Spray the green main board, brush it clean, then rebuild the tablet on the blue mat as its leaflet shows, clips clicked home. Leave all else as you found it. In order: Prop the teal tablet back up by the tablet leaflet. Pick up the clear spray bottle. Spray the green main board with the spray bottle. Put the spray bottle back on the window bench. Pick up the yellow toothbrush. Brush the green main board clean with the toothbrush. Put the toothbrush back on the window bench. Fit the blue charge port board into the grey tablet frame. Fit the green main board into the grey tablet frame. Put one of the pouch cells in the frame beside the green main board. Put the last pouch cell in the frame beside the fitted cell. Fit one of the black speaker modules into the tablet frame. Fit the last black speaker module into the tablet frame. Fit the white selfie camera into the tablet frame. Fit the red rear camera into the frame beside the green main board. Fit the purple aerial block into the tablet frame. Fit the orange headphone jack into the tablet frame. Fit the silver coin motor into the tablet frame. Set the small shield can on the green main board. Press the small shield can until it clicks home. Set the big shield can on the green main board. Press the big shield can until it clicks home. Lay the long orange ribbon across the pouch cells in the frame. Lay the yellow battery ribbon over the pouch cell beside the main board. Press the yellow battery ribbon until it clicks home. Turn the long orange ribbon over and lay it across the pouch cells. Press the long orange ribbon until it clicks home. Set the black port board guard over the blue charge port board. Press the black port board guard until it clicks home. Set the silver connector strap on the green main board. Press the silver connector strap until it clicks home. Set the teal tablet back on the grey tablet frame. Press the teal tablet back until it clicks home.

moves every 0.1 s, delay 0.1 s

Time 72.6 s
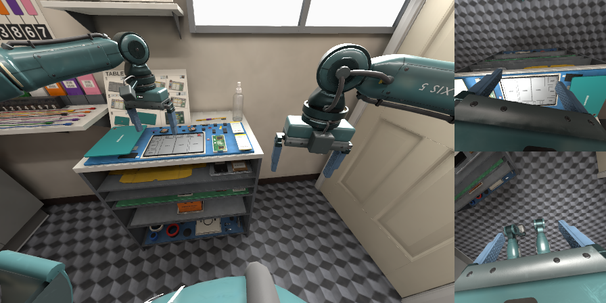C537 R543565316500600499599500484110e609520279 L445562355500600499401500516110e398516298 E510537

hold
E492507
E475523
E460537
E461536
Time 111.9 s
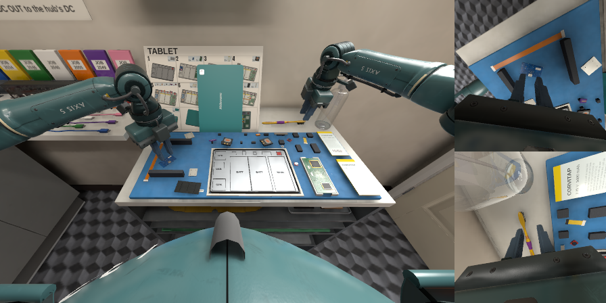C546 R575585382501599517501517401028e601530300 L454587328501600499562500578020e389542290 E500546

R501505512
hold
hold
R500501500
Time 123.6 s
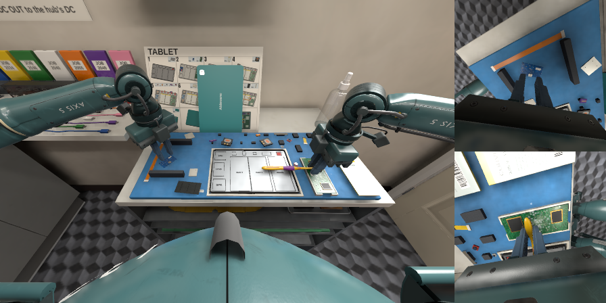C546 R564592320496600501501501400012e626533273 L454588328501600499562500578020e389541290 E500546

R501504496
R501506491499500500500
R501506484498500500500
R501506479
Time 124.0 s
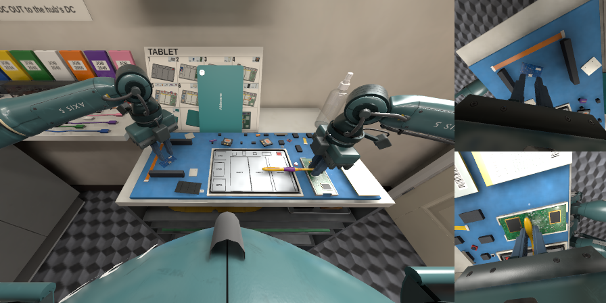C546 R564592319496600502501502400012e627533272 L454588328501600499562500578020e389541290 E500546

R502506481
R502505487
R502504496
R502505502
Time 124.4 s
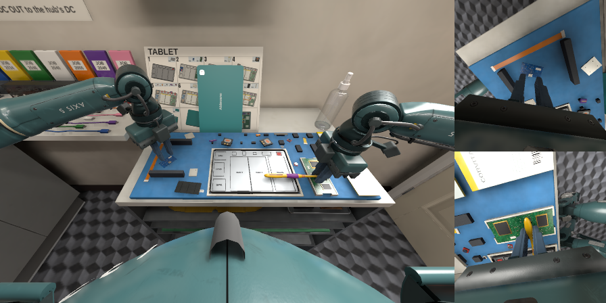C546 R565593313496600502501502400012e629534268 L454588328501600499562500578020e389541290 E500546

R503505510
R503505518
R502505518
R501505513
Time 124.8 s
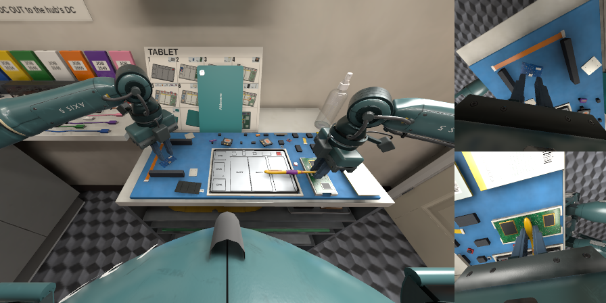C545 R565593317496600499501499400012e628534270 L454588329501600500562500578020e389541290 E500546

R501505505
R501505497
R500505488
R500505481e505498489
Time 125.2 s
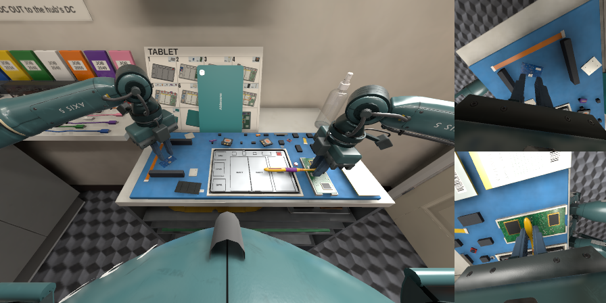C546 R566593318495600502500502400012e628534270 L454588328501600499562500578020e389541290 E500546

R499505479e504498491
R499505485
R498505493
R498505501
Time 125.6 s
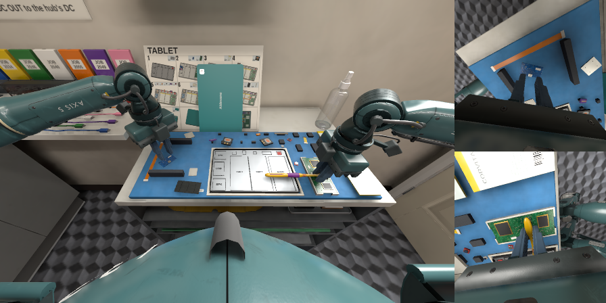C546 R565592313496600502501502400012e629532268 L454587328501600499562500578020e389541290 E500546

R498505510
R498505517
R499506520
R500504516
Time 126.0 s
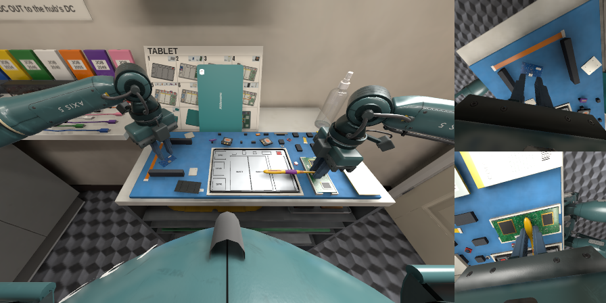C545 R564592318495600499501499400012e627532272 L454587329501600499562500578020e390541290 E500546

R502493514
R504480515
R505468529
R502469530
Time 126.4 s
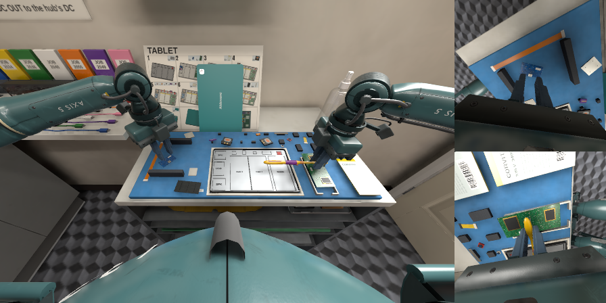C546 R565585325495600500501500400012e625529274 L454587328501600499562500578020e389541290 E500546

R501480521
R500493508500500500500
hold
hold
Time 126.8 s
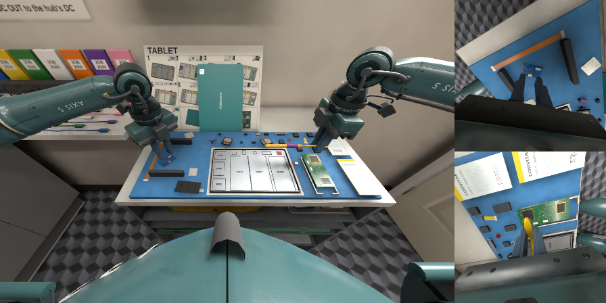C546 R565580330495600500501500400012e623528278 L454587328501600499562500578020e389541290 E500546

hold
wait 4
R502495508
R504490519
R507491537501500499500
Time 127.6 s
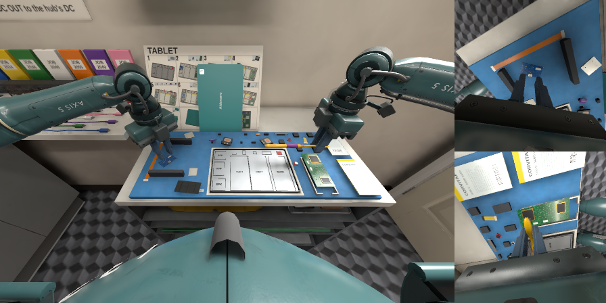C546 R566579333495600500501500400012e621527279 L454587328501600499562500578020e389541290 E500546

R510497553503500498500e480494525
R511503561503500498500e475496529
R512507563503500498500e470501532
R512513563503500498500e466505532
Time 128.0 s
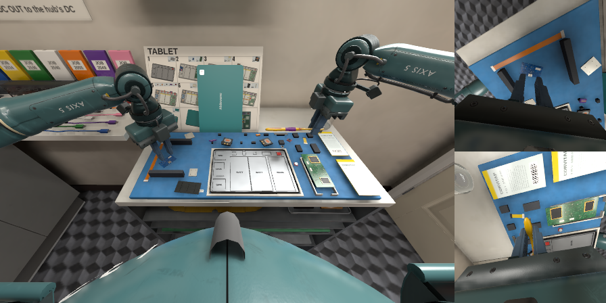C546 R569578351497600502501502400012e614526288 L454588328501600499562500578020e389541290 E500546

R512516561503500498500
R510519553503500498500
R509522545503500498500
R507524536
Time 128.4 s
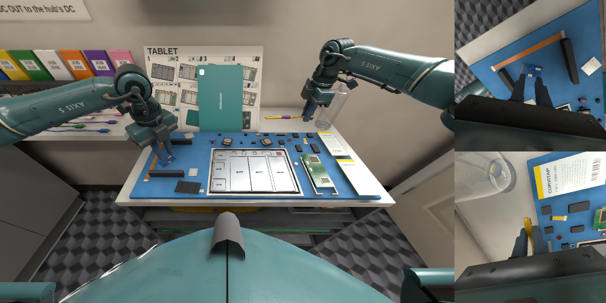C546 R574584376499600504501504400012e598529301 L454588328501600499562500578020e389541290 E500546

R505524524502500499500
R503522513502500499500
R502518505
R500513501
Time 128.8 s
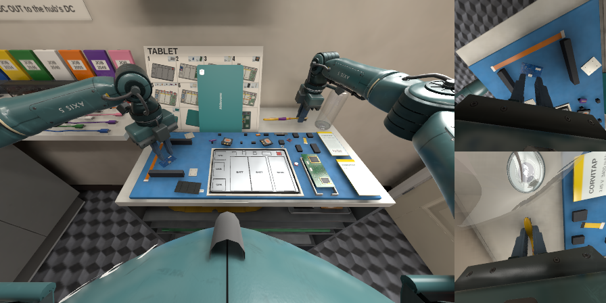C546 R576594386500600507501507400012e586536308 L454588328501600499562500578020e389541290 E500546

R500507500
R500504500
hold
hold
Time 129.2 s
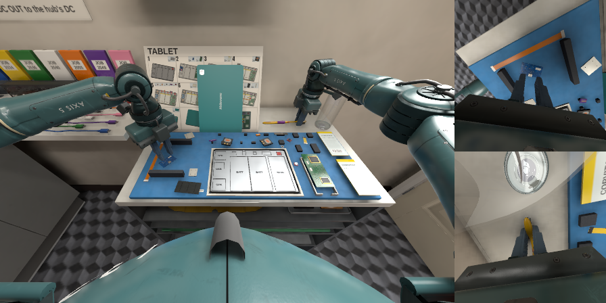C546 R576598387501600507501507400012e586538308 L454588328501600499562500578020e389541290 E500546

R500500500500500500512
hold
hold
hold
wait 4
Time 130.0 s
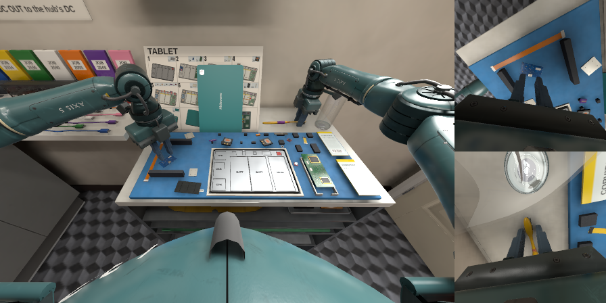C546 R576598387501600508501508400024e586538308 L454588328501600499562500578020e389541290 E500546

R500499500 L500501500
R500489500 L500510501499501501500
R499477499500500500517 L500519501499502501500
R498472488500500503500 L500519501
R496473475499500507540 L500513500
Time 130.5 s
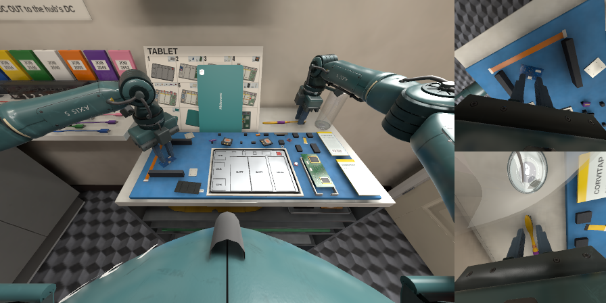C546 R576593387501600507501507400025e586535308 L454592329500600498563501577020e390543290 E500546

R495478460498499511536 L500506500
R492483450498499514540 L500503500500500500480
R491487442498499516540
R491490437498499517540
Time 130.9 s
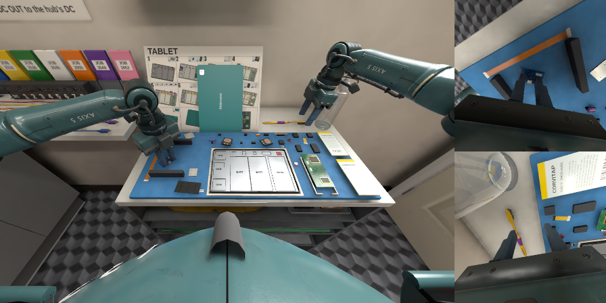C546 R573584372487599506501506400061e605531297 L454595329500600499564501577016e390544290 E500546

R490493435497499518540e544507450
R490496434497499518500e538507447
R490500434497499518500
R490503435497498518500
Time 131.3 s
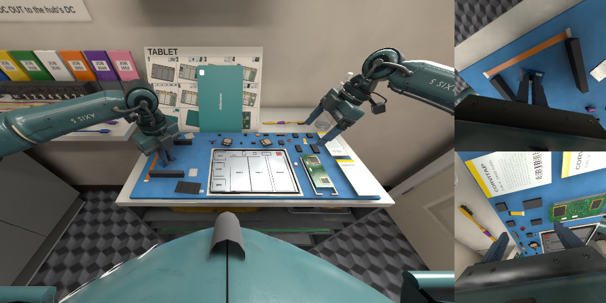C546 R569580342460592503501504400102e628535270 L454595329500600499564501577008e390544290 E500546

R492506448497498515500
R495510465498499510500
R497510481498500506500
hold
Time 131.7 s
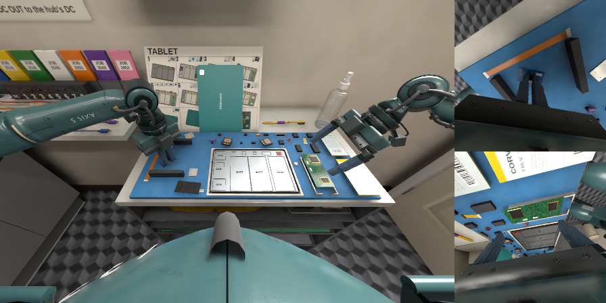C546 R567582324445583500502501400110e633538257 L454595329500600499564501577008e390544290 E500546

R499501498
hold
R500500500
hold
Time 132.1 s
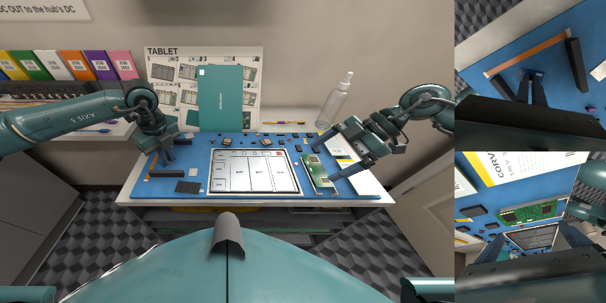C546 R567584321443582499502500400110e634539255 L454595329500600499564501577008e390544290 E500546

hold
L499500500
L499495500
L501489500500502501500
L507484499500512500500
L513483497499523500500
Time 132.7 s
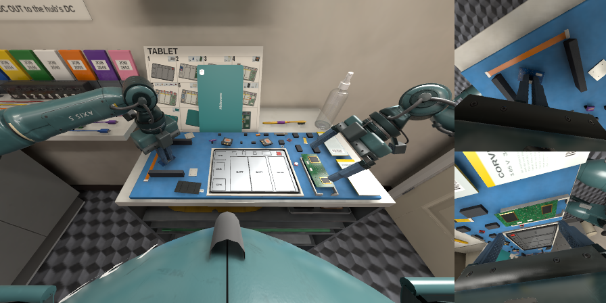C546 R567584321443582499502500400110e634539255 L454592329499600499566502575008e391543291 E500546

L518486496500532500500
L522491496500538500500
L523495495500540500500
L523496495500540500500
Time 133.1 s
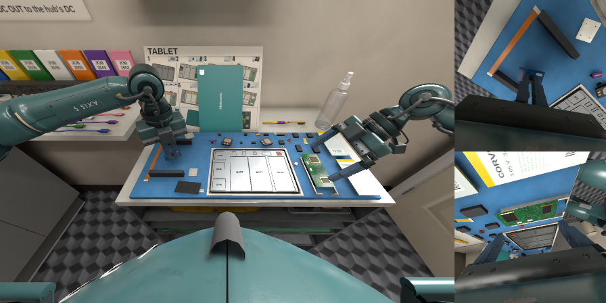C546 R567584321443582499502500400110e634539255 L462587327499600498594502535008e396541296 E500546

L523497495500541500500
L523498496500541500500
L523499496500541499500
L522500495500541499500
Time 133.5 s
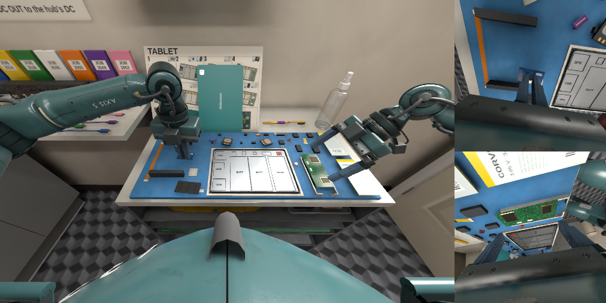C546 R567584321443582499502500400110e634539255 L471586325498600499598502483008e402541300 E500546

L522501495500540499500
L523501496500540500500
L523502496500541500500
L523504495500541500500
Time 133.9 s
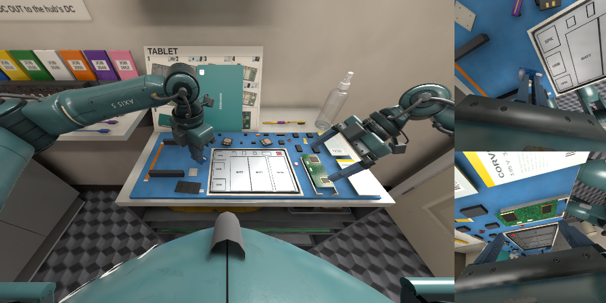C546 R567584321443582499502500400110e634539255 L480586324499600499572500430008e409541304 E500546

L523506495500541499500
L522508496500539499500
L517511497500531499500
L512512497500521500500
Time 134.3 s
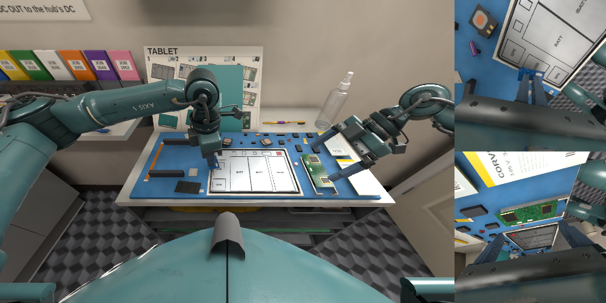C546 R567584321443582499502500400110e634539255 L490588322499600500520500402008e417543307 E500546

L506507498500511500500
L502502500
hold
hold
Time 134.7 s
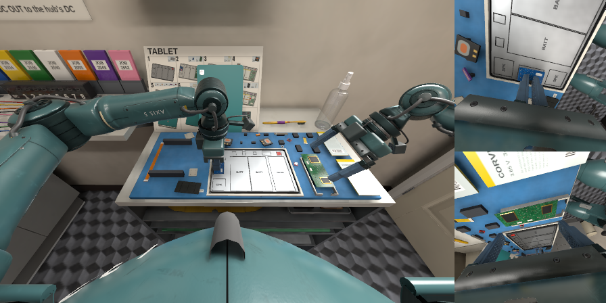C546 R567584321443582499502500400110e634539255 L493591321500600500500500400008e419544308 E500546

L500500500500500500500
hold
L499503500
L499505501500501500500
L499505501
L500504500
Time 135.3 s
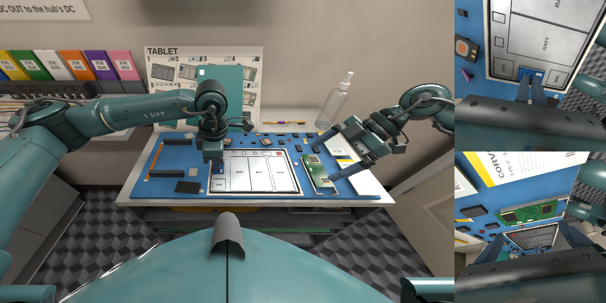C546 R567584321443582499502500400110e634539255 L493593321500600500499500400008e419545308 E500546

L500504500
L500504500
hold
hold
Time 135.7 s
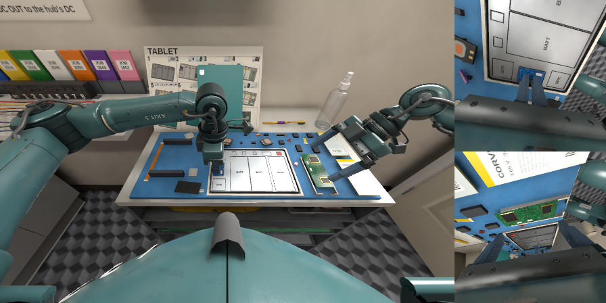C546 R567584321443582499502500400110e634539255 L493594321500600500499500400008e419545308 E500546

hold
L501500499
L500500499
hold
L499500500
L498500501
L499500501
L500500501
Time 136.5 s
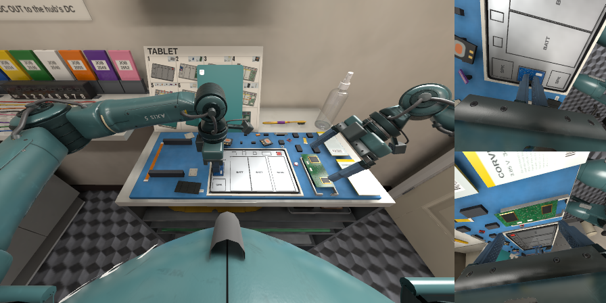C546 R567584321443582499502500400110e634539255 L493594321500600500499500400008e419546308 E500546

L501501500
L500502500
hold
hold
L500502500499500500510
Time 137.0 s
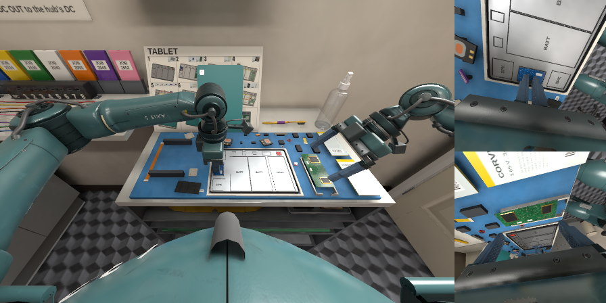C546 R567584321443582499502500400110e634539255 L493594321500600500499500400008e419546308 E500546

L500502500499500500505
hold
hold
R500507500 L500498500
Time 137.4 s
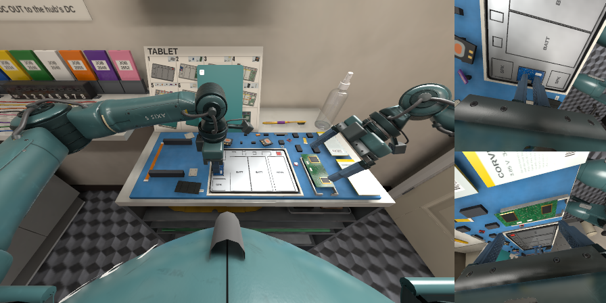C546 R567584321443582499502500400110e634539255 L493594321499600499499499400013e419546308 E500546

R500518500 L500490500
R499522500 L498479500500497500505
R500517500e500503501 L493469501500491500500e495481499
R500509500e501500501 L485465501500482500516
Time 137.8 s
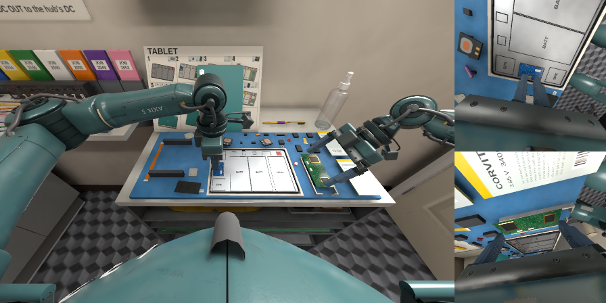C546 R566590321443582499502500400110e634540255 L492588321499600499502499400018e419543308 E500546

R500504500 L478465502500472500500
R500504500500500500486 L473471502500465500512e479477490
L471477502500462500500
L470483503500462501507
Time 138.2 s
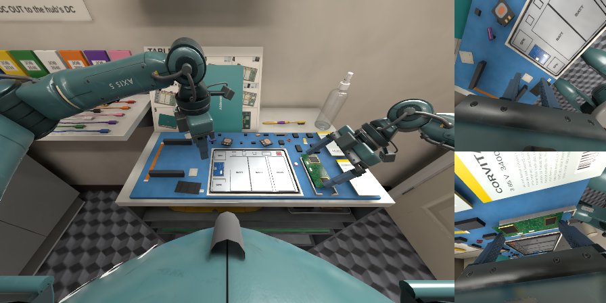C546 R567591322442582499502500400104e634540255 L481574322500600500550500413039e409533304 E500546

L471487503499462501500
L472492503500463500500
R500504500500500499492 L472496503500463500500
L476502503500469500500
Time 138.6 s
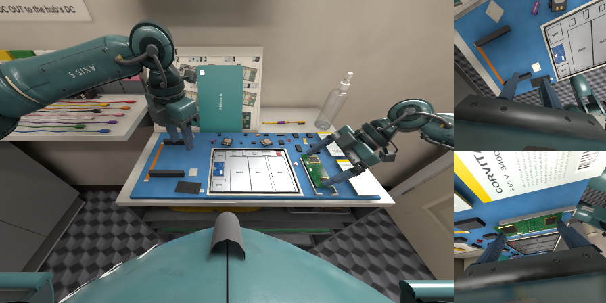C546 R567591322442582499502500400104e634540255 L470570323500600500585500447045e402531300 E500546

L484508502500478501500
L491509501500488501500
hold
hold
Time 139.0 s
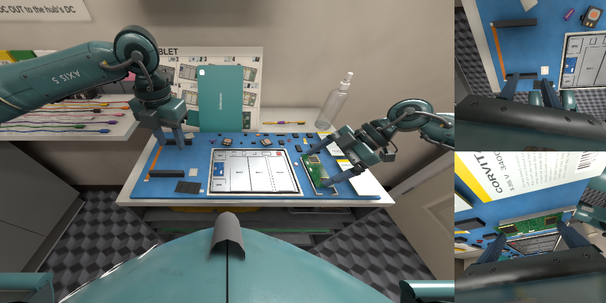C546 R567591322443582499502500400104e634540255 L464572324499600499596501473045e396532295 E500546

hold
R500498500500500500500
R498491500
R488482499 L500500500
R477479498
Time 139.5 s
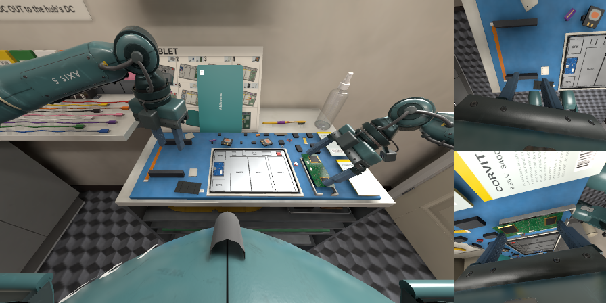C546 R566590321443582499502500400104e634540255 L464572323499600499596501472045e396532295 E500546

R466485498
R459494498500501500500
R456503497
R458510497
